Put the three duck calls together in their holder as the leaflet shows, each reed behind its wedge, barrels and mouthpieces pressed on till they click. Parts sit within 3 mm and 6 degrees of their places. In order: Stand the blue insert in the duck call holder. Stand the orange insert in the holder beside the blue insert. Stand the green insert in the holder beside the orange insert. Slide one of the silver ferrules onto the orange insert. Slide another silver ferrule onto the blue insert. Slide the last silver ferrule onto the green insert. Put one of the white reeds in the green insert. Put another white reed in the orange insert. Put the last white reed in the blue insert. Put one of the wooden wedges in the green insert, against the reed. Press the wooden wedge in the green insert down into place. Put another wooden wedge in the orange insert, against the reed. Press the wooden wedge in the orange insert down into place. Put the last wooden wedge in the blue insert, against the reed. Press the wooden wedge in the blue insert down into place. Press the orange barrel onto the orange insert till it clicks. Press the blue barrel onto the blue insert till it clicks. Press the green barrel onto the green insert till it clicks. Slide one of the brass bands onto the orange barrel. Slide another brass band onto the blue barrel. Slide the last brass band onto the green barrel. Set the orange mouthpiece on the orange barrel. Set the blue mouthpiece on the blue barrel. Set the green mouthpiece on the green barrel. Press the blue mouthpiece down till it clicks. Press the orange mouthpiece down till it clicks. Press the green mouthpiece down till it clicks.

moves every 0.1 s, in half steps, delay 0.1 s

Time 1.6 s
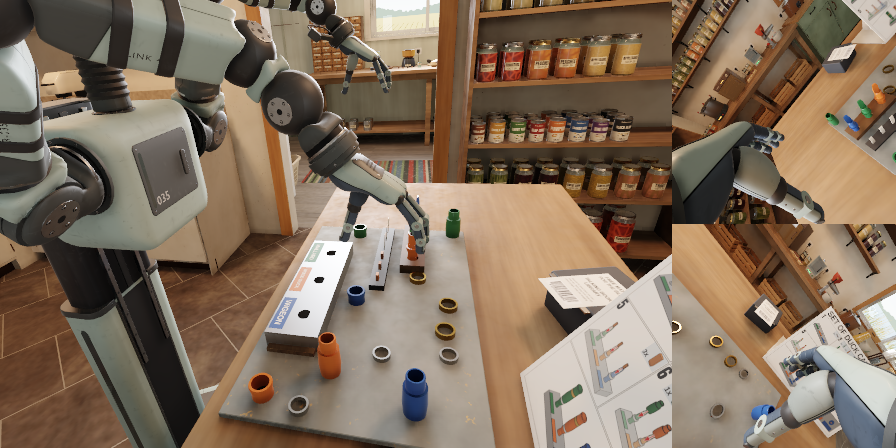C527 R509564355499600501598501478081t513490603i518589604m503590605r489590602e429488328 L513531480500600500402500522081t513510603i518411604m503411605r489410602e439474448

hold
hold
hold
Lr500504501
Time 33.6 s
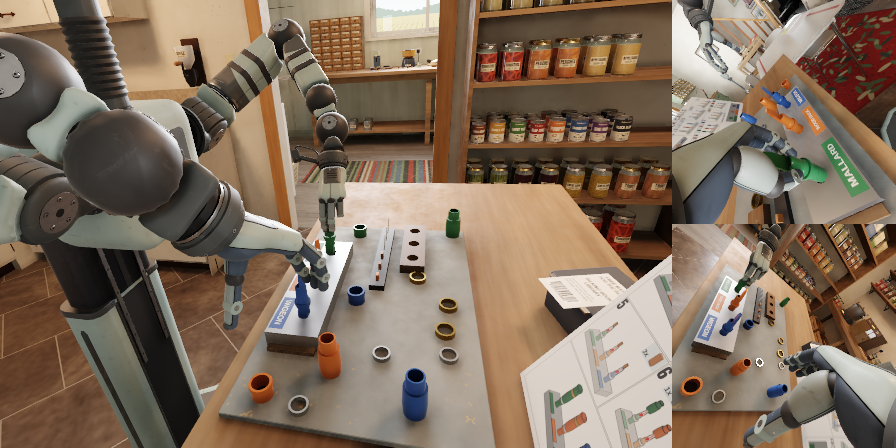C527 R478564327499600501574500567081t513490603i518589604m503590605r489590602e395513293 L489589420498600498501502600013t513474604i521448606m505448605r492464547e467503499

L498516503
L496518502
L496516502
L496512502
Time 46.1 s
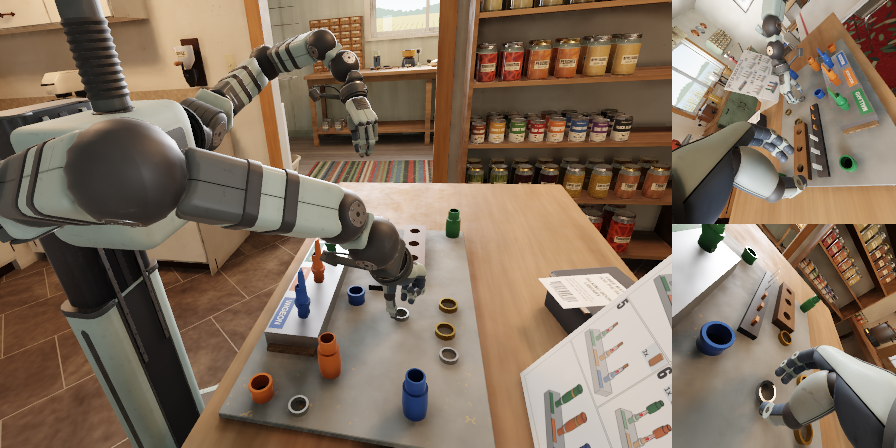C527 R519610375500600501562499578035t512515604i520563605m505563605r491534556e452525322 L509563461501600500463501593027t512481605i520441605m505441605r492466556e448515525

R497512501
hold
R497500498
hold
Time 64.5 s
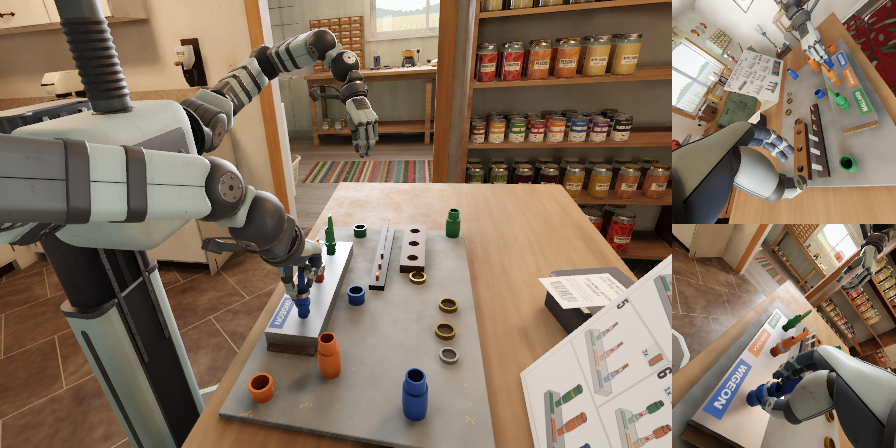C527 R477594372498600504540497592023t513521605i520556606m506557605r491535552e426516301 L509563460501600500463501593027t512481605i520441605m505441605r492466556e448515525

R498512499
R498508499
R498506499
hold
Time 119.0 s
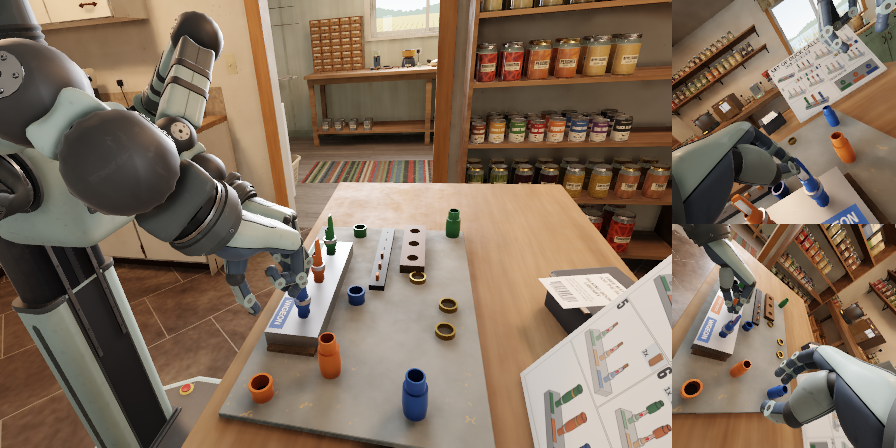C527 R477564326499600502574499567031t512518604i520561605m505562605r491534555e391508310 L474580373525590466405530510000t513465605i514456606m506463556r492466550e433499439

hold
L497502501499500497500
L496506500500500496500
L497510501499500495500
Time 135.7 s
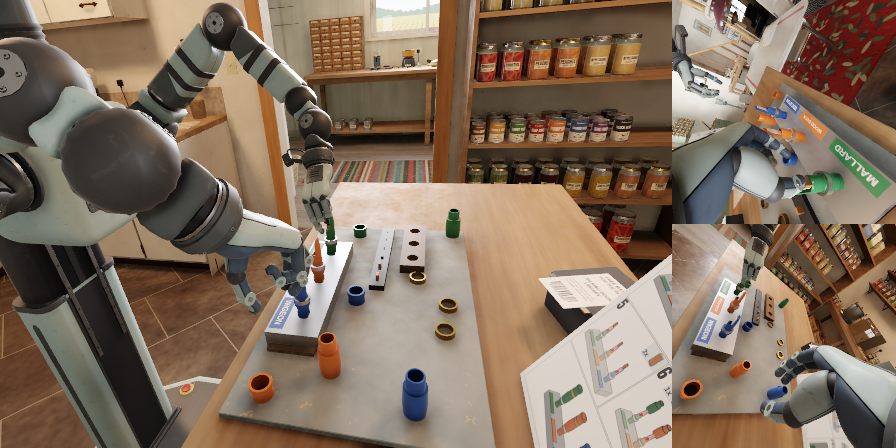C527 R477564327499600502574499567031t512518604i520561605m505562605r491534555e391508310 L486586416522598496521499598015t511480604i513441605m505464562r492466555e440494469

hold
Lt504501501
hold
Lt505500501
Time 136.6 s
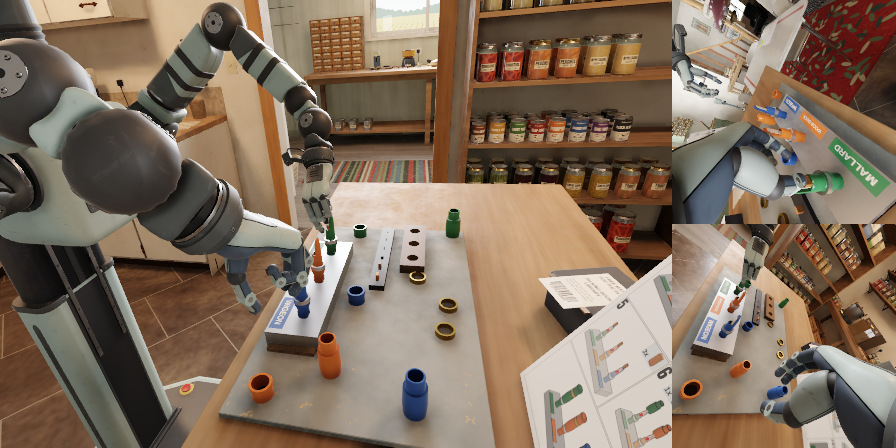C527 R478564327499600502574500567031t512518604i520561605m505562605r491534555e392508311 L486585416521598497521499598012t513478605i513444605m505464562r492466555e439493469

L548426490t505463478i506534477
L576456483t499512504i498486505m500500502r500500501
L591500481i497482506r500500503
L589540481t503520507i497477509
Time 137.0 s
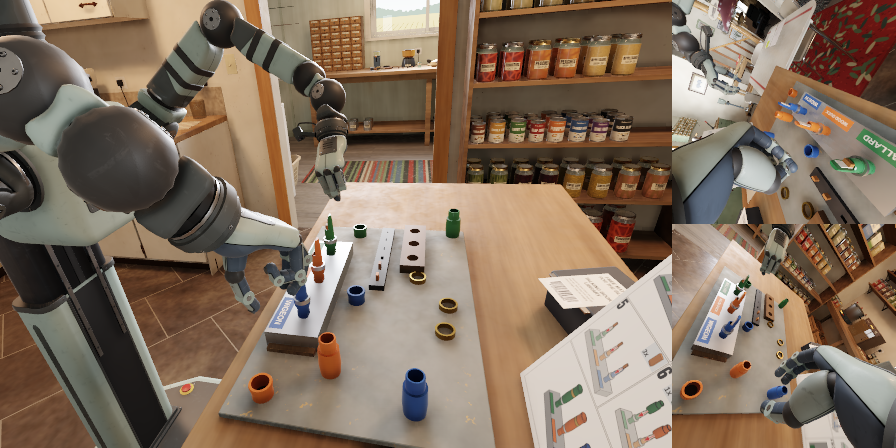C527 R477563327500600502574499567031t512518604i520561605m505562605r491534555e391508310 L496572414521598496521499598000t509457597i517467597m505464560r492466553e440494470

L568570485
L543588491
L521588496499502497500
L507584500i499500500
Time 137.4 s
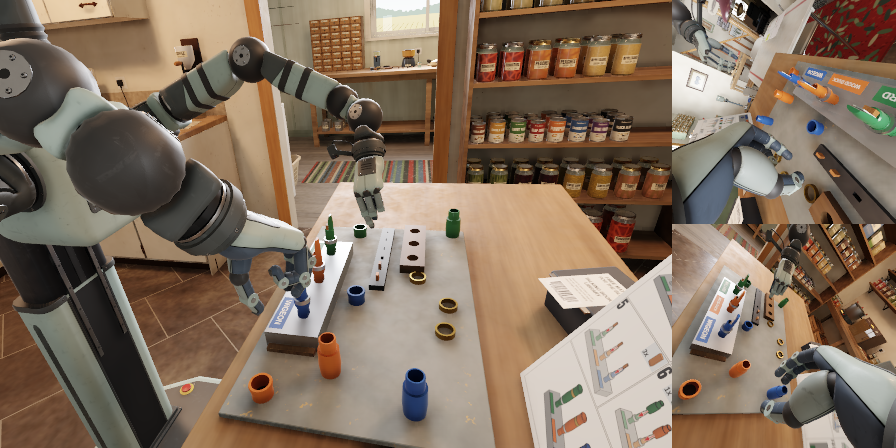C527 R478564327499600502574500567031t512518604i520561605m505562605r491534555e391508310 L512585410520598496521499598010t512476604i514444605m505464562r492466556e451512466

L502570501
L500554500
L499532502t501500500
hold
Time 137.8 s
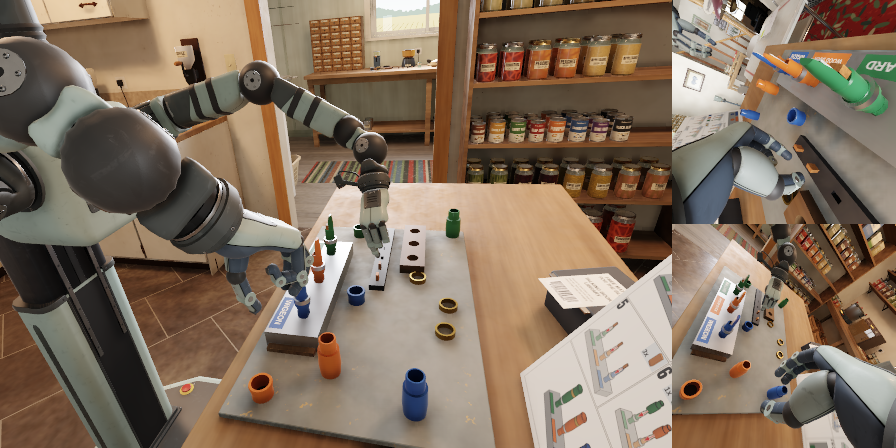C527 R477564327499600502574499567031t512518604i520561605m505562605r491534555e391508310 L513600410521598496522499598011t512477604i513444605m505464562r492466556e454523464

L496502502
Lt500499500
hold
L499504502
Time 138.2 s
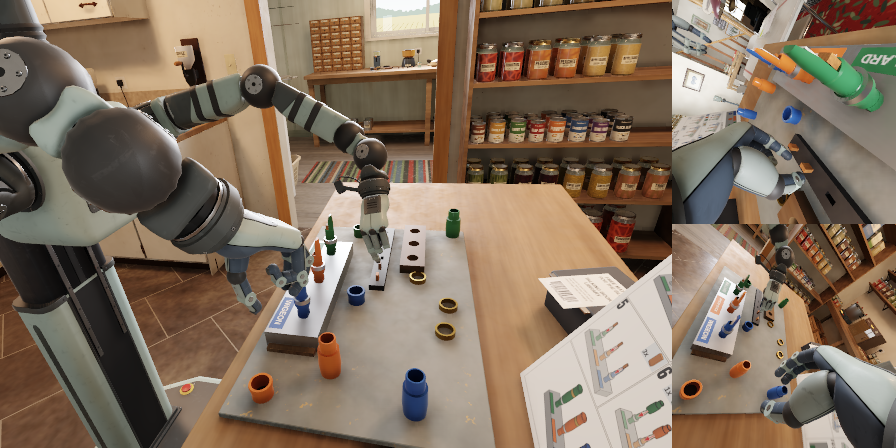C527 R477564327499600502574499567031t512518604i520561605m505562605r491534555e391508310 L513602410521598496522499598010t513477604i513444605m505464562r492466556e455524463

L498516503498500499500
L498522503
L498522503
L499514502
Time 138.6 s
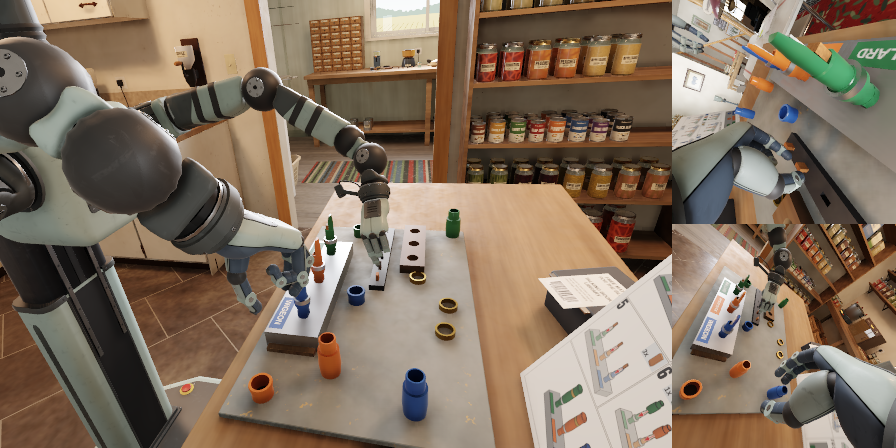C527 R477564327499600502574499567031t512518604i520561605m505562605r491534555e391508310 L513605410522598495522500598010t513476604i513444605m505464562r492466556e455526463

hold
L496500502
hold
hold
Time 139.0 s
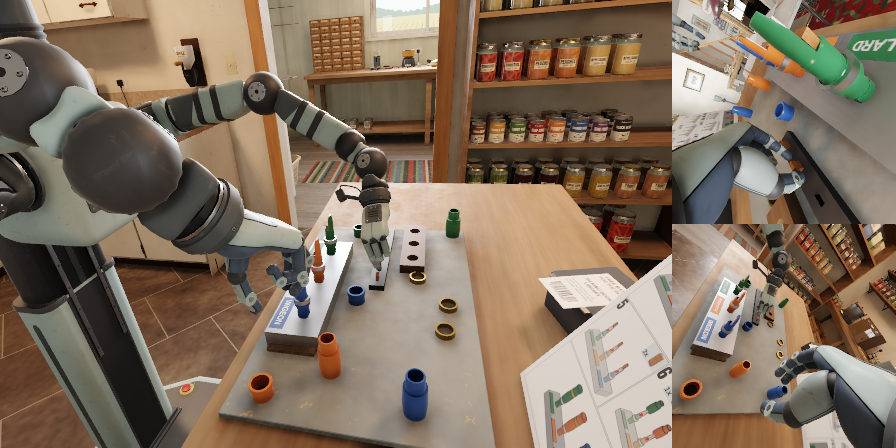C527 R477564327499600502574499567031t512518604i520561605m505562605r491534555e391508310 L514607410522598495522500598010t513476604i513444605m505464562r492466556e455528463

Lt500498500i500503500
Lt500496500i500504500
Li500504500
Lt500496500i500504500
Lt500496500i501504500
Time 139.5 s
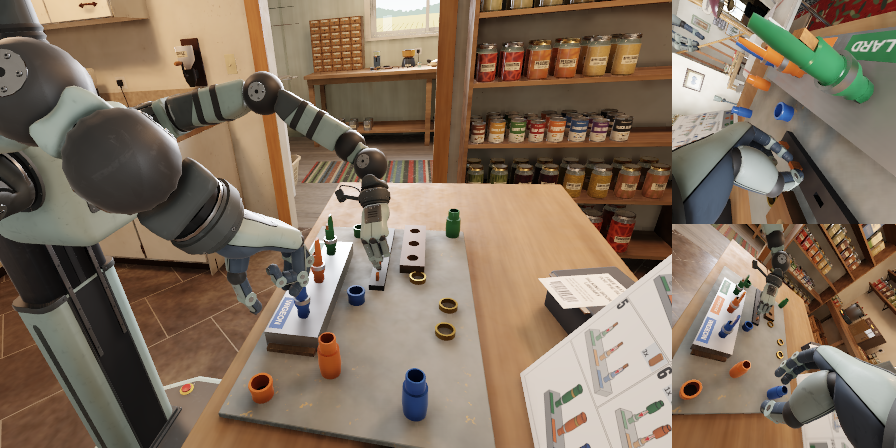C527 R477564327499600502574499567031t512518604i520561605m505562605r491534555e391508310 L513607410522598495522500598005t513473604i513448606m505464562r492466556e455528463

Li501505500
Lt500500499i500501500
Lt501496498i501505498m500500499r500500498
Lt501495498m500500497
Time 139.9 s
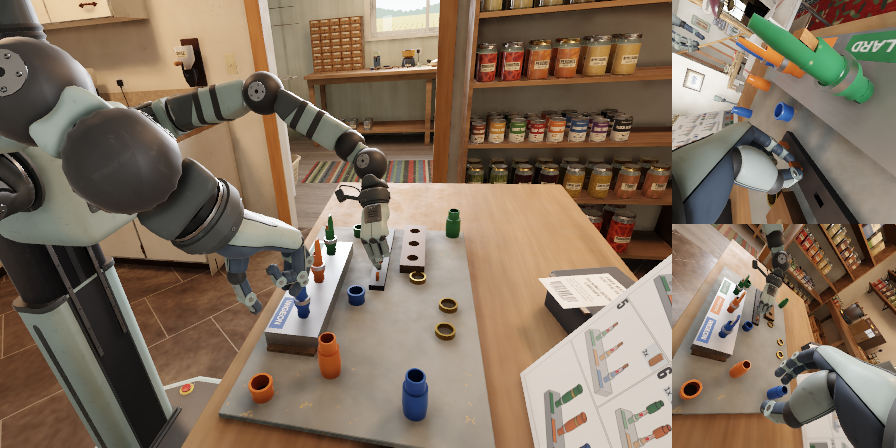C527 R477564327499600502574499567031t512518604i520561605m505562605r491534555e391508310 L513607410522598495522500598002t513471605i513450606m505464562r492466556e455528463

Lt501494499i501506498r500500497
Lm500500497
Lt500495499m500500497r500500498
Lr500500498
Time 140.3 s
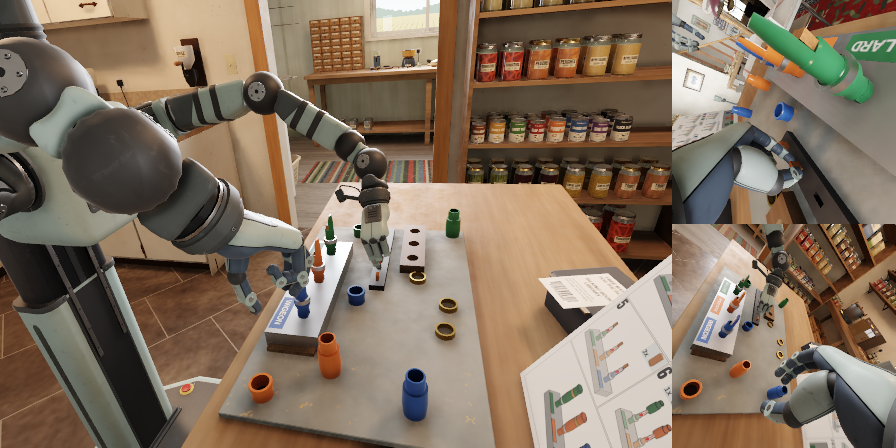C527 R477564327499600502574499567031t512518604i520561605m505562605r491534555e391508310 L513607410522598495522500598001t513471604i514451605m505463559r492466553e455528463

L497486501m500500498r500500498
L497466501
L496438502
L493412503m500500499r500499499
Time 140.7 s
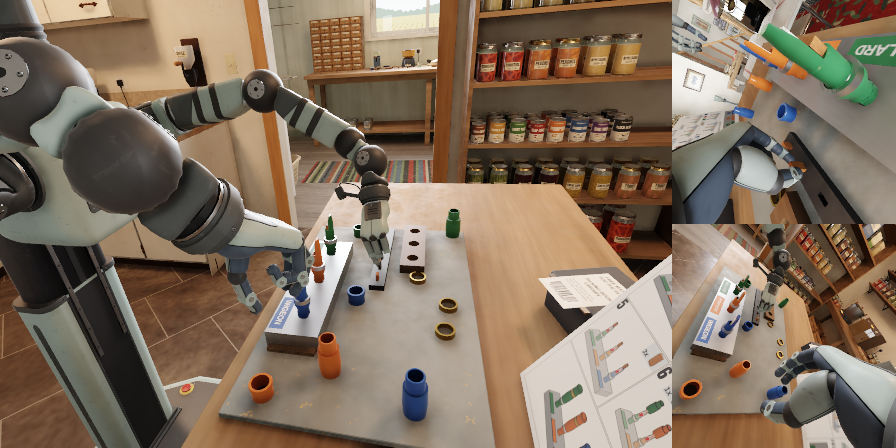C527 R477564327499600502574500567031t512518604i520561605m505562605r491534555e391508310 L513604410522598495522500598001t513471604i514451605m506463557r492466551e455526463

L487394499
L480390495
L464394490
L449404483502502501500
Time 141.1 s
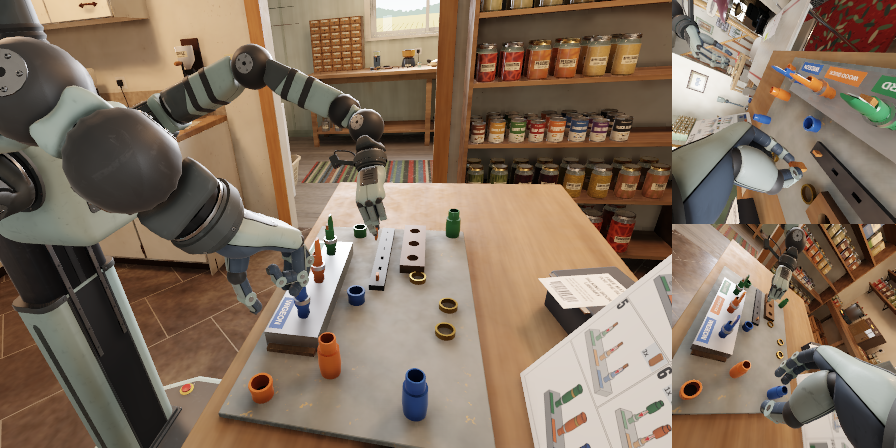C527 R477564327499600502574499567031t512518604i520561605m505562605r491534555e391508310 L511584409522597495522500598001t513471604i514451605m506463556r492465550e451512465

L428424475e455428501
L409454468
L399484467
L400506465
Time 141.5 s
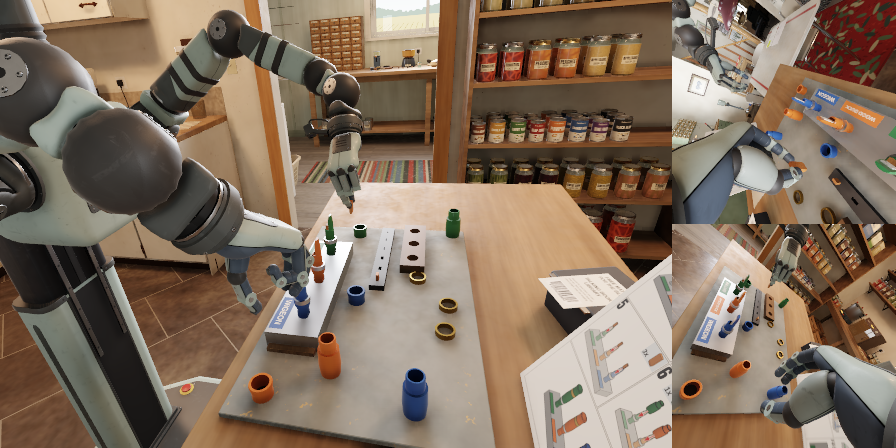C527 R477564327499600502574499567031t512518604i520561605m505562605r491534555e391508310 L498569404522598496523499597001t513471604i514451605m506463556r492465550e440496465

L419532472
L449556483
L475566494
L491556499
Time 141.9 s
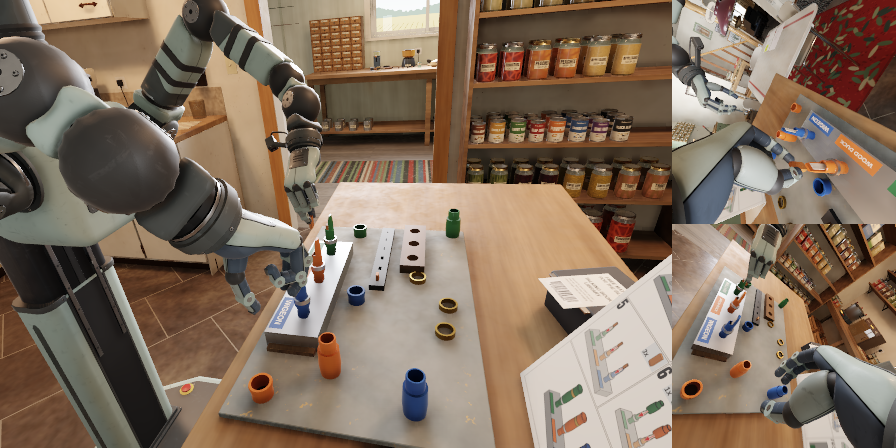C527 R477564327499600502574499567031t512518604i520561605m505562605r491534555e391508310 L481574398522598496523499597001t513471604i514451605m506463556r492465550e434489461

L496534502t501495498
L496514502
L496502502500500500500
hold
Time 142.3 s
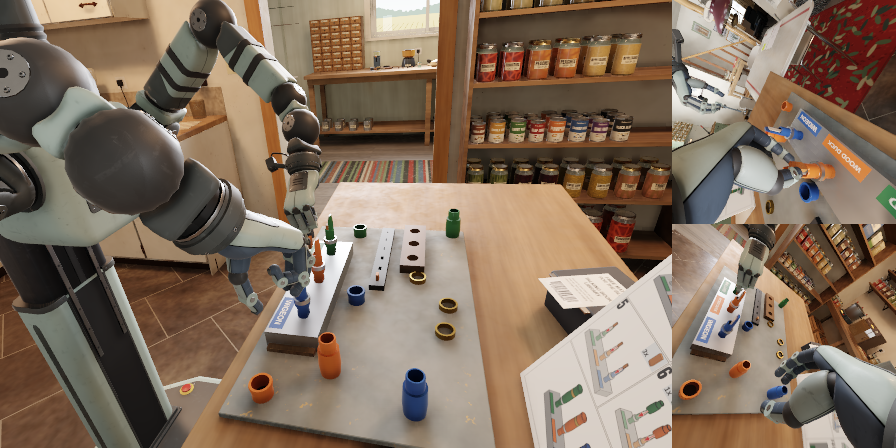C527 R478564327499600502574500567031t512518604i520561605m505562605r491534555e391508310 L480583398521598496523499597001t513471604i514451605m506463556r492465550e436492459

hold
L503500499495496501500
L507502497489494503500
L504502498491496504500
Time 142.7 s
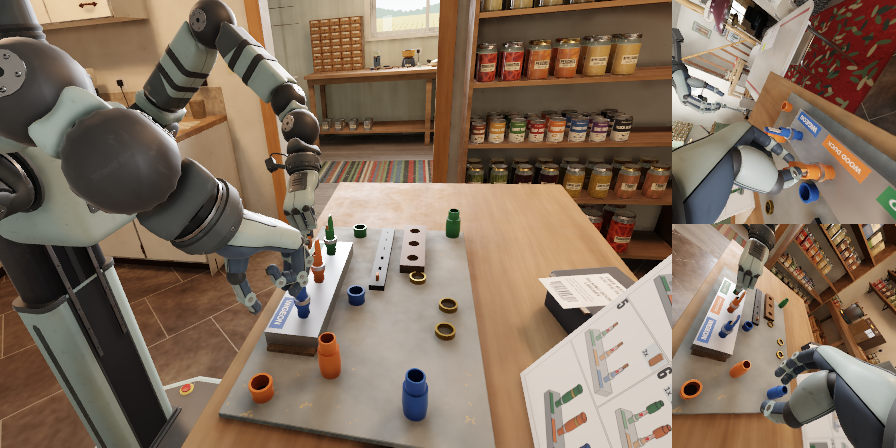C527 R477564327499600502574499567031t512518604i520561605m505562605r491534555e391508310 L480583397521598495522500598001t513471604i514451605m506463556r492465550e437493459

L502502501
L502502501
L504504500
L503506502
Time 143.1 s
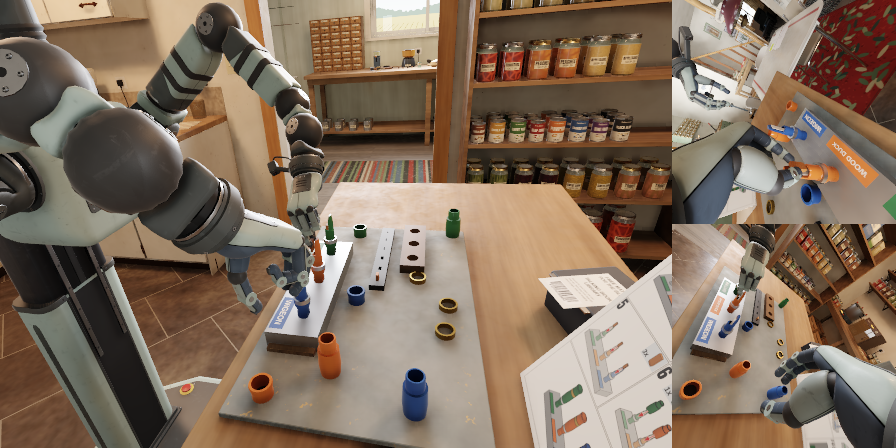C527 R477564327499600502574499567031t512518604i520561605m505562605r491534555e391508310 L481584396519598492520505598001t513471604i514451605m506463556r492465550e439495460

L501508503
L498506503
L498504503
hold
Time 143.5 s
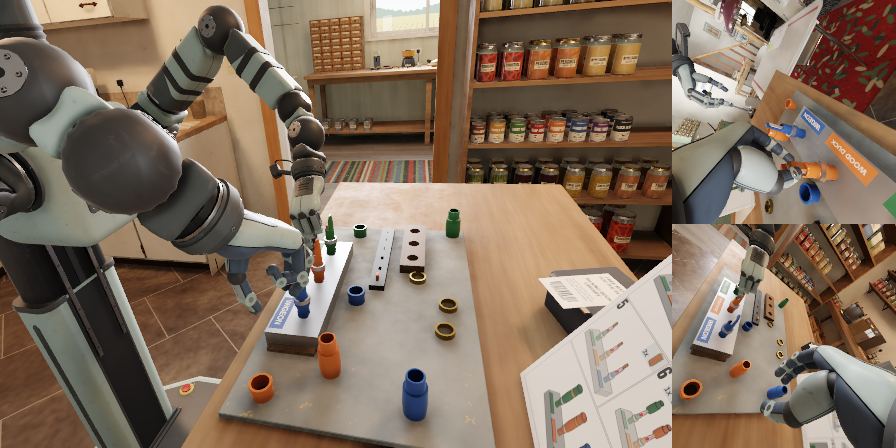C527 R477564327499600502574499567031t512518604i520561605m505562605r491534555e391508310 L482585396519598492520504598001t513471604i514451605m506463556r492465550e440496460

hold
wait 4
L498502503
hold
hold
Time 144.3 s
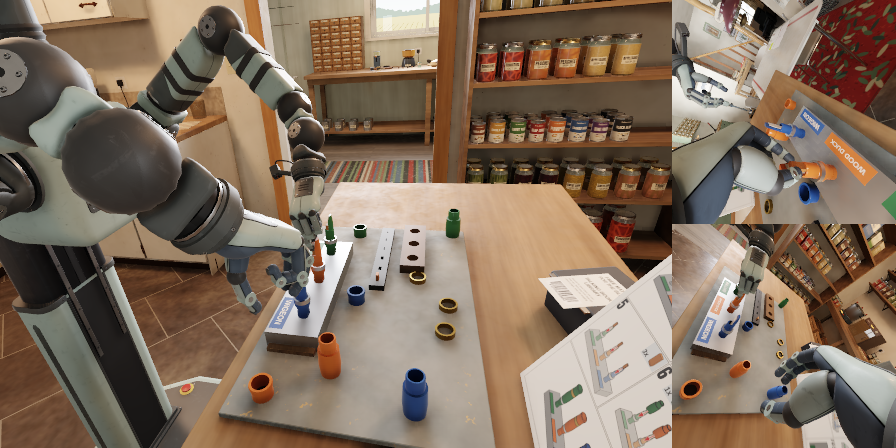C527 R477564327499600502574499567031t512518604i520561605m505562605r491534555e391508310 L482586396519598492520504598001t513471604i514451605m506463556r492465550e440496460

L499500502
Lt501496500i500504499
Lt500499500i500501500
Lt500501500i500499500
hold
Li500499500
